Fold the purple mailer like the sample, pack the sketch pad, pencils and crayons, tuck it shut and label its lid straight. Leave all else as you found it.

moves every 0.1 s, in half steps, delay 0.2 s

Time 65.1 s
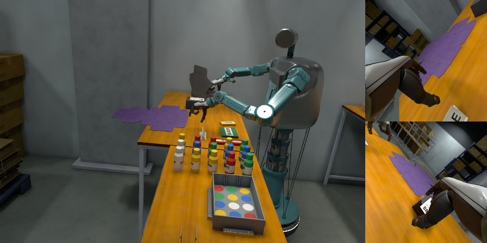C520 R567629774475597492408474471051t515502624i515592626m506544574e664587822 L529642658475596508587526458049t515497624i515409625m506456574e619613600

L420520451505466509500
L452512471503478506500
L482504492
hold
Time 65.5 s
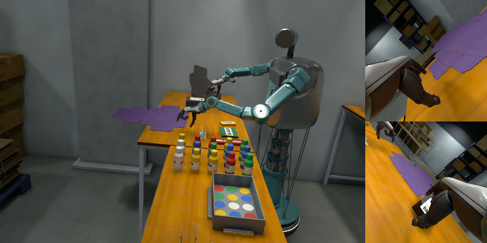C520 R567629774475597492408474471051t515502624i515592626m506544574e664587822 L511647646467594506593533483050t515498624i515409625m506456574e615614607

hold
hold
L501500501
B504500500
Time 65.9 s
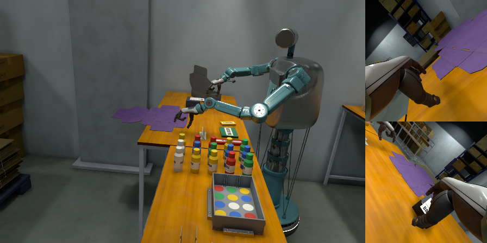C520 R567629774475596492408474471051t515502624i515592626m506544574e664587822 L509647645466594505593534486050t515498624i515409625m506456574e614613609

B515500500
B530500500
B543500499
B552500499
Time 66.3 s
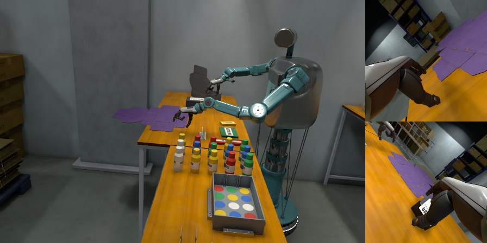C520 R564629774475596492408473471051t515502624i515592626m506544574e661587823 L506646645466594505593535486050t515498624i515409625m506456574e612613609

B555501499
B553501499
B546501499
B534500500
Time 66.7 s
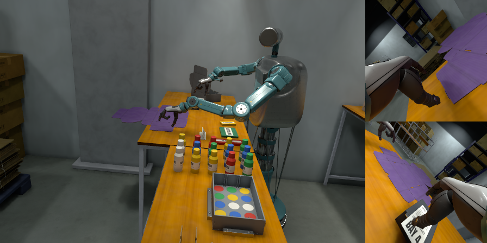C520 R541630776475597492408474471051t515502624i515592626m506544574e640587824 L482647647466594505593534486050t515498624i515409625m506456574e590613611

B519500500
hold
hold
hold
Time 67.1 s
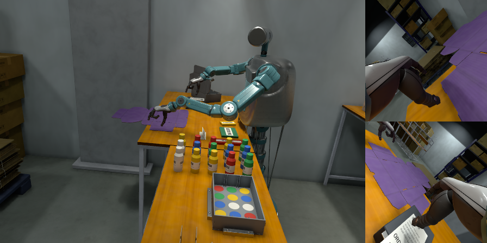C520 R527630777475597492408474471051t515502624i515592626m506544574e624587825 L468648649467594505593534486050t515498624i515409625m506456574e574613612

hold
hold
hold
hold
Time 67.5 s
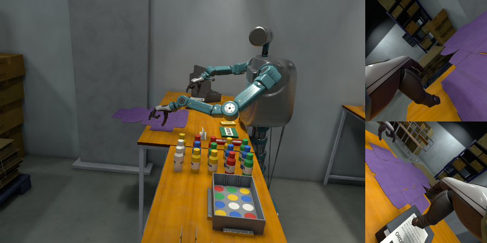C520 R528630777475597492408474471051t515502624i515592626m506544574e625587825 L470647649466594505593534486050t515498624i515409625m506456574e575613612

R484462506500506500500
R467426514500512503500
R460408515500514503500
R458416516500514503500
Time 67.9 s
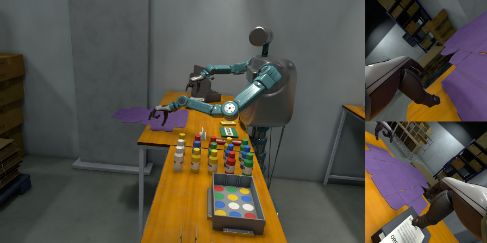C520 R526624778474596493407473474051t515502624i515592626m506544574e624587825 L470647649466594505593534486050t515498624i515409625m506456574e575613612

R445450523500518503500
R432490529500524503500
R419518533501528504500
R415528534500530506500
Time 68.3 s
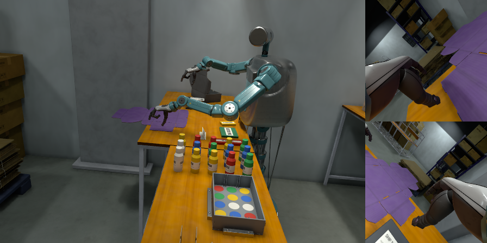C520 R515610782472596496405472485051t515502624i515592626m506544574e616586823 L470647648466594505593534486050t515498624i515409625m506456574e574613612

R413534535500532506500
R416540536503530506500
R432558526503524506500
R451576520501518504500
